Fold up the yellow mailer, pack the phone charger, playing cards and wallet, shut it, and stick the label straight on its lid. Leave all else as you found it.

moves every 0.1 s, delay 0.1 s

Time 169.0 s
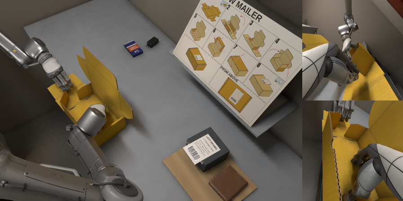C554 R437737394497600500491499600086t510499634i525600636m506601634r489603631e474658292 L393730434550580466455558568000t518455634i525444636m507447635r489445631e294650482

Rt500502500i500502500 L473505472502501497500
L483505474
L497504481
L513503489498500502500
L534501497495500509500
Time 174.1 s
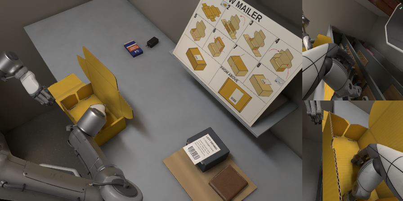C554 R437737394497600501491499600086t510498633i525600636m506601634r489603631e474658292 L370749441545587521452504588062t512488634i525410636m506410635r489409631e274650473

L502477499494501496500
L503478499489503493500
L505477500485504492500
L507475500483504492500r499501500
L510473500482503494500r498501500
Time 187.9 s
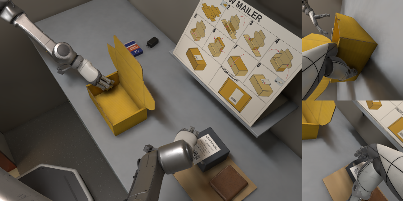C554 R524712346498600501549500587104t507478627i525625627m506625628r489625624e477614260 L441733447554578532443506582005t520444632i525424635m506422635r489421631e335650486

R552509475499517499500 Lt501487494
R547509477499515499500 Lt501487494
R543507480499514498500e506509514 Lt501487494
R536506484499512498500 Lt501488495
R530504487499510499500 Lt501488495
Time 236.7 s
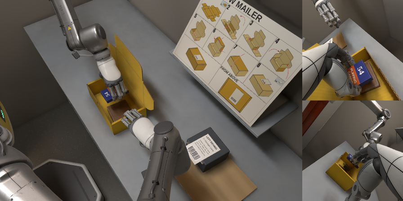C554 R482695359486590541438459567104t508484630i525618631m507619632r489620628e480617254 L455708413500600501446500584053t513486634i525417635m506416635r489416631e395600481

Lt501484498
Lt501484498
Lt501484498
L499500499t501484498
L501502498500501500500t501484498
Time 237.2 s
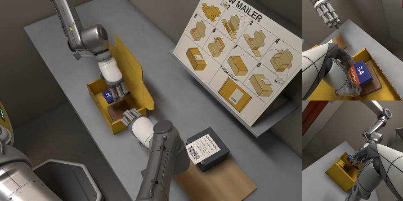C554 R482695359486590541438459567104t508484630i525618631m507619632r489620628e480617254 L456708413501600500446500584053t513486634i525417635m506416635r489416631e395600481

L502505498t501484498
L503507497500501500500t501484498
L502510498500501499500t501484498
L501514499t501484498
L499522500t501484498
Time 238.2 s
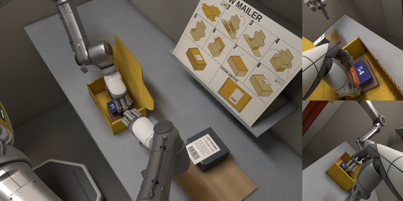C554 R482695359486590541438459567104t508484630i525618631m507619632r489620628e480617254 L458728412501600501447500585053t513486634i525417635m506416635r489416631e399620481

L498509500t501484498
L499506500t501484498
L499503500t501484498
Lt501484498
Lt501484498i499508499
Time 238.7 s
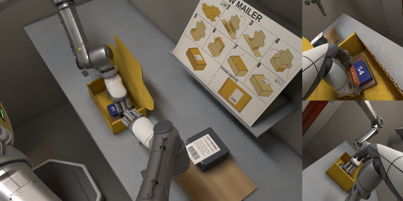C554 R482695359486590541438459567104t508484630i525618631m507619632r489620628e480617254 L458731412501600500447500585053t513486634i525417635m506416635r489416631e398624482

Lt501484498
Lt501484498
Lt501492500i500504500m500502500r500501500
Lt500501500i501500500m500501500r500501500
Li500499500m500499500r500499500
hold
Lt500500499i500499500m500498500r500498500
Lt500501500i500499500r500498500
Lt499505500i500494500m500495500r500495500
Lt499506500i500491500m500492500r500492500
Lt499504500
Lt500501500
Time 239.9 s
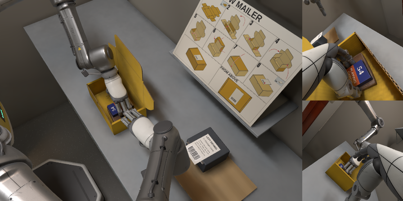C554 R482695359486590541438459567104t508484630i525618631m507619632r489620628e480617254 L458731412501600500447500585069t512493634i525408635m506408635r489408632e398624482

Lt500499500
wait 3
L499498501
L499494501
L498490500
L498486500
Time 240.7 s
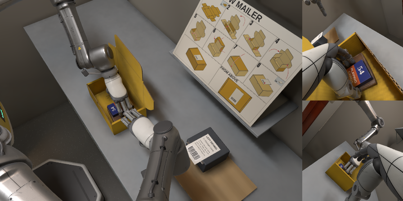C554 R482695359486590541438459567104t508484630i525618631m507619632r489620628e480617254 L458730412501600500447500585070t512492634i525406635m506406635r489406631e398622482

L498483500
L498480499
L497478499
L497476499
L494473501
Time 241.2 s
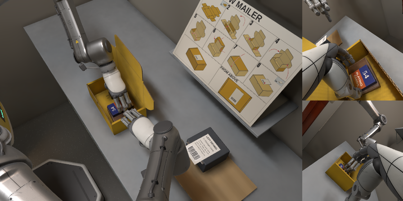C554 R482695359486590541438459567104t508484630i525618631m507619632r489620628e480617254 L457720412501600500447500585070t512492634i525406635m506406635r489406631e397612482

L490469504
L486467511
L480469519
L475476527499501500500
L472483532498502498500
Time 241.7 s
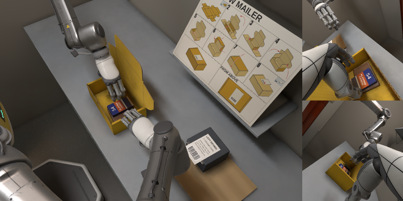C554 R482695359486590542438459567104t508484630i525618631m507619632r489620628e480617254 L451704418502600500447501585070t512492634i525406635m506406635r489406631e388594484

L469488538496502496500
L465491544494503494500
L462492548493504492500
L462493551492505490500e447498517
L462494551491505490500e445508517
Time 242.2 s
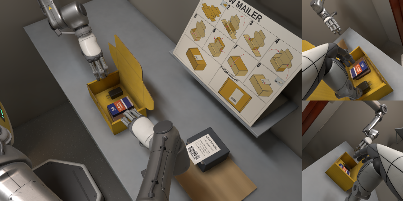C554 R482695360486590542438459567104t508484630i525618631m507619632r489620628e480617254 L434697439514599490453515587070t512492634i525406635m506406635r489406631e360589495

L463496550490505491500e444518517
L466498546490504492500e448524514
L470500540491504493500e459523509
L476500531493503494500e469521506
L484500521495502496500e479517504
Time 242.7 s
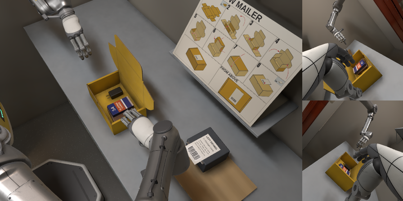C554 R482695360486590541438460568104t508484630i525618631m507619632r489620628e480617254 L417695462530592473465537586070t512492634i525406635m506406635r489406631e333599501

L490500512e490511502
L496501505e498505501
L499500501500500500500
hold
hold
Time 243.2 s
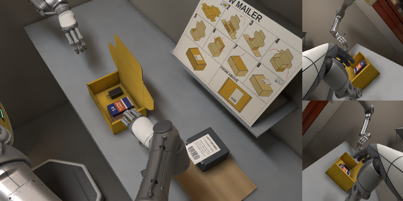C554 R482695360486590541438460567104t508484630i525618631m507619632r489620628e480617254 L414695467532590469467541585070t512492634i525406635m506406635r489406631e330602501

R502495508501497499500t500504502i500497502m500497502r500496502 L508496500500503498500t500502500i500498500m500497500r500497500e507505502
R505492517503493499500t501507504i500494504m500493504r500492503e511515513 L518492499500506497500e515509503
R508490526504490498500t501510504i500491504m500490503r500490503e515520519 L527490500500510496500m500498500e524511503
R511490530504489498500t502511502i500489502m500489501r500489502e517523525 L533489500500512495500e529516503
R512489531504488498500t502511501i500489501m500489500r500490501e518525529 L534489500500513496500e533517502
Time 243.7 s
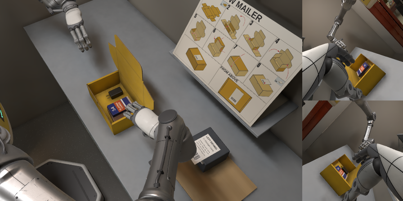C554 R486691370483588544429458556099t509494634i525609636m507608635r489609631e485624262 L425691467532588465481542589074t511494634i525404635m506404635r489403631e338606503

R512492529504488498500i500491500m500490500r500490500 L532492500500513496500e540512499
R512495525503487499500t500499500i500496500m500495501r500496500 L530496501500514497500
R514498522502486499500i500496500m500495500r500496500 L527498503500514498500
R514499520502486499500t500501500i500496500r500497500 L525499504500514498500
R511499519501488499500 L523500502500513499500
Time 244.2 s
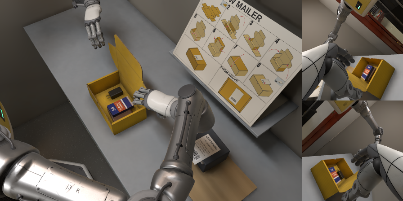C554 R493689383473586543417457534084t510498634i525598636m507597635r489599632e494634280 L441689468526586457506543590074t511494634i525404635m506404635r489403631e360612501

R503499518500492499500 L518500495500508500500
R495499518t501503500e506503523 L513499487500503500500
R488499519500500500500t501504500e504501517 L511498480501500499500
R485498520500503500500 L510498477501497499500
R487499517500506500500t500501500i500498500m500499500 L508499480500494500500
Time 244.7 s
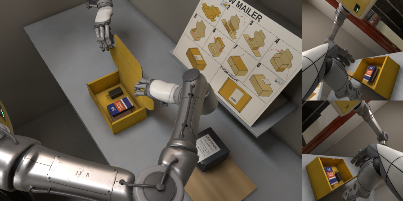C554 R490689394471586541415457530077t511504634i525597636m507597635r489598631e496636291 L449689461524586455512543590074t511494634i525404635m506404635r489403631e370614498

R489499512500508499500t500505500i500496500m500498500 L505499485500492500500
R490499506500511499500t500499500i500501500m499500500 L501499489500489500500
R490498502500515500500t500501500i500502500m500501500 L498498491500485500500
R491498500499517502500t500499500i500502500m500501500 L496498493499483502500e482495505
R493498500497517504500 L496498494498483505500e484495504
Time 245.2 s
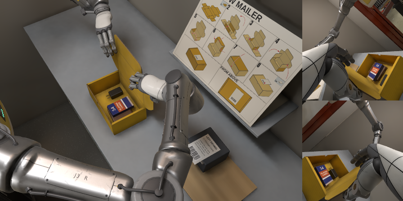C554 R486689398480587545424457549075t511505634i525596636m506597635r489598631e495634285 L451689455531587461491543590074t511494634i525404635m506404635r489403631e362612500

R495498501495516505500 L498498495498484507500
R496498501494515505500e499486494 L500498496498484508500r499500500
R495498502495515505500e500483496 L499498495498485507500
R493498502496515505500r499499500 L498498493498485506500
R491499502495516503500t500502500 L498498491500485505500
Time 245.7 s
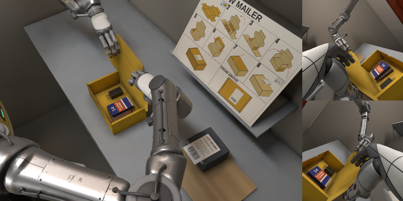C554 R484689399484589542445457571076t511504634i525596636m506597635r490597631e494626281 L451689453530590467461543581075t511495634i525404635m506404635r489403631e355610501

R489499504495516500500 L498498489501485504500
R489499504496513499500r498500500 L498499489502487503500t500499501
R491499502497510500500 L498500492502490503500r499499500
R495499500 L499500495501494502500
R498499500499502500500t500503500r499502500 Lt500498500r498499500
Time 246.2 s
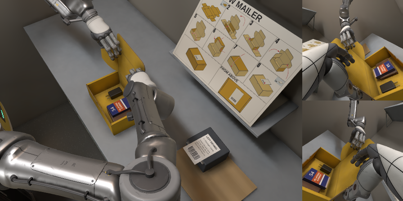C554 R480689400491592539461461584076t511504634i525596636m506597635r488596631e494610284 L450689449530592475443538573076t511496634i525404635m506404635r489403631e350610502

Lt500498500i499502500m500501500r499502500
Lt500493500i499505500m500502500r500506500
Rr500502500 Lt500489500i499507500m500504500
Lt500491500i500504500m500502500
Rr500502500 Lt500493500i500503500m500503500r500503500
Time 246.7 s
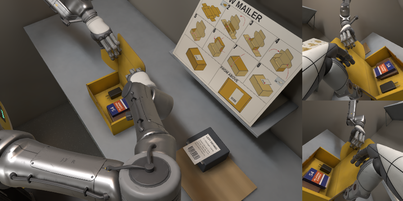C554 R480689400492592538461462584075t511505634i525596636m506597635r488597631e494609284 L450689449530592476442538572067t512491634i524410635m506407635r489409631e350610502

Lt500496500m500503500r500505500
R498499499t500501500i500499500m500498500r500499500 L499498498t500496500i500502500
R496499501i500496500m500495500r500495500 L499498496501500500500t500490500i500504500m500503500
R493499503499500499500 L499499493t501483498i500507499m500504499
R490500504497499499500t500501500i500495500m500495500r500495500 L499500490502501501500t501483498m500504499
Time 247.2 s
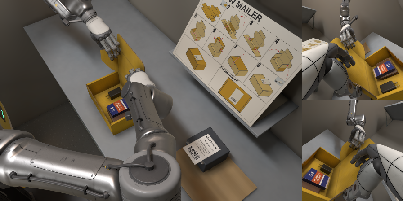C554 R479689401492592538461462584074t511503634i525593636m506593635r489593631e494607286 L450689448530592476442537573057t512486634i524415635m506411635r489414631e350610502

R489500505497499498500i500495500m500495500r500495500 L499500489503501502500t501483497i500509499m500508499r500502500
R490500505497499498500t500502500i500495500m500495500r500495500 L500499489503502502500t501485498i500509500m500508500r500506500
R491499505497498498500i500495500m500495500r500495500 L500499490503502502500t500487498i500508499m500508499r500509500
R491500504497497498500i500495500m500495500r500495500 L500499490503502501500t500488498i500507499m500507499r500509500
R493500502i500495500m500495500r500495500 L500499492502502500500t500489498i500506499m500506500r500508500
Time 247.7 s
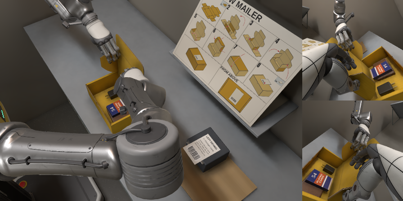C554 R475690403494595532457468585068t511502633i525586636m506585635r489585631e494597296 L450690443526594480444532576030t515472633i524428634m506422634r489422631e355606501

R496499501i500495500m500495500r500495500 L500499497501501500500t500490498i500505500m500505500r500506500
Ri500495500m500495500r500495500 Lt500490498i500504500m500504500r500505500
R499499499i500495500m500495500r500495500 L499499499t500491498i500504500m500504500r500504500
Ri500494500m500495500r500495500 Lt500491498i500504499m500504500r500504500
R498499500i500495500m500495500r500495500 L499499498t500492498i500504499m500504500r500504500
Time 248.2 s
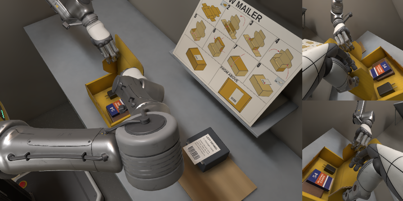C554 R474690403494595532457469585059t511502633i525578636m506577635r489578631e494596297 L450690442526595481444531577016t516464632i524435633m506430634r489431631e356606500

R496499501499499499500i500494500m500495500r500495500 L500499497501501500500t500492498i499504499m500504499r500504500
R495500502499498498500i500494500m500495500r500495500 L500499495502502501500t500492498m500503500
R493500503499497497500i500494500m500495500r500495500 L499500493503503501500t500493498i500503500m500503500r500503500
R492501503498497497500i500494500m500495500r500495500 L499500491504503500500t500493498
R493500503498497497500i500494500m500495500r500495500 L499500492503503500500t500493499i500503500m500502500r500502500
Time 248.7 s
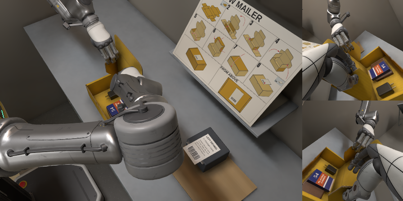C554 R472690404496596529452472584050t511502634i525568636m506569635r489570631e493592303 L451690440525596484447527580007t517460631i524439633m506435634r489436631e359603499

R495499502i500494500m500495500r500495500 L499500495502502500500t500492499m500502500r500502500
Ri500494500m500495500r500495500 L499500497t500492498i499505499m500503500r500503500
Ri500494500m500495500r500495500 Lt500491497i500506498r500503500
Ri500494499m500495500r500495500 Lt500491497i500507498m500503500r500503500
Ri500494499m500495500r500495500 Lt500490497
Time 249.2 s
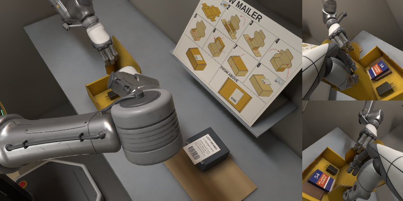C554 R471690405497596528451474583042t511502634i525559636m506561635r489562631e493590305 L450690439524596485448526581005t517459632i524439634m506438634r489439631e360602499

Ri500496500m500495500r500495500 Lt500490497i499507498
Rt500503500i500499500m500497500r500495500 Lt501490497
Rt501510501i499498499m500499499r500495500 Lt501490497
Rt501517500i498495497m500499498 Lt501490497
Rt501521500i498493497m500498498 Lt501490497
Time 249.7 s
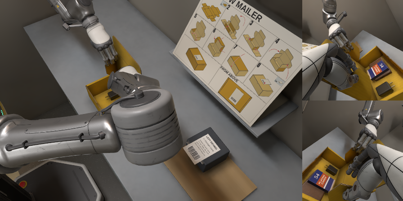C554 R471690405497596528451474583032t511507634i524553634m506557634r489554631e493590305 L450690439524596485448526581004t517459632i524439634m506440634r489440631e360602499

R499500499t501517499i499495498
Rt501520497i499491498m500490499r500497500 L499501499
R499499498t501517497 L498501500t501489496i499509497m500502499r500501500
R499499498t501515497r500498500 L498501501t501489496r500502500
R500500498t500513498 Lt501489497m500502500
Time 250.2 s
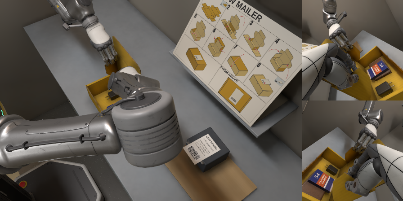C554 R472690404497596528451474583004t515526633i523545632m506547633r489551631e493591304 L450690439524596485448526581002t517458632i524439634m506441633r489441631e360602499

Rt500513498 L499501501t501490497
R500500498t500513498 L499501501t501490497
Rt500512497i499496498 L499502501t501490497
Rt500511497 Lt501489497i499510497m500501500
Rt500511497i498495497
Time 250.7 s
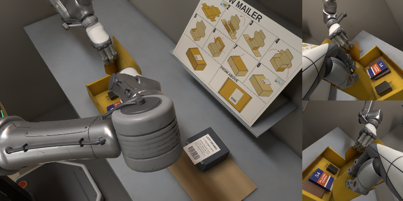C554 R472691403497596528451474583002t515528633i524546633m506546633r489551631e493592303 L450690440524596485448526582001t517457633i525439635m506442634r489442631e359602499

Rt500511498
Rt500511498
Rt500510498
Rt500510497i499494497 Li498511496r500501500
R498500499500499499500t500510497 L499502500
R498500497502499497500t500510497 L497502501502500497500
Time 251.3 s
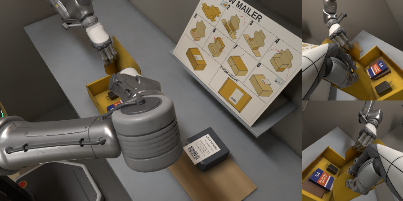C554 R472691403497596528451474583002t515528633i524546632m506546633r489551631e493591303 L450690440524596485448526581000t517457633i525439635m506443633r489443631e359602499

R497501494503499494500t500511498i497495498 L494503502504500494500
R496502491505499492500t500510498 L492504502505500492500
R495503491506500490500t500510498 L490505501506500490500
R493504491507500489500t500509498i498494497e493481521 L490505498507500489500t502489496i498512496m500502499r500502500
R490505492507500488500t500509498e496489519 L489507496507500488500
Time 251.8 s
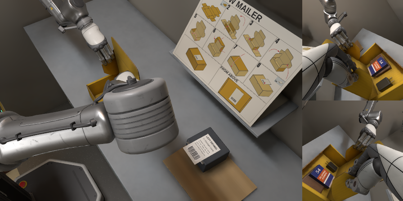C554 R472692400509593537447474580000t515529633i523546633m506546633r489551631e489581311 L447691441536593493451525583000t518457633i524440635m506442634r489443631e349610502

R487508491508500487500t500509498e499497519 L487510492508500487500
R485511489508500485500t500510498e502506518 L485512490509500485500
R485513489508500485500t500510498e506514515 L484514491509500485500
R486514491508500486500t500510498e510525507 L485515492509500485500
R488514492508500487500t499510498e517542481 L488514493508500486500m500501500r500503499
